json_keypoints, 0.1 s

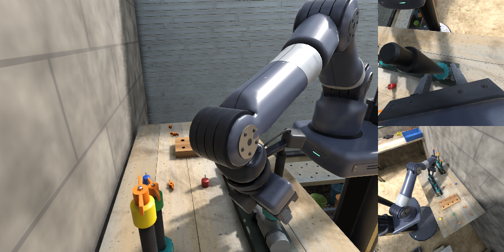R 454 344 98, -50 -25 -83, -44 90 0, 48. Base. Camera 628 636 401, -7 -92 -39, -99 10 -4
{"arm": {"points": [513.7, 374.2, 197.7, 468.9, 313.7, 98.2, 438.4, 375.0, 98.2]}, "base": [0.0, 0.0, 0.000]}

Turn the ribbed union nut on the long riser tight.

{"arm": {"points": [495.0, 396.9, 197.7, 479.3, 323.1, 98.3, 426.1, 366.2, 98.3]}}
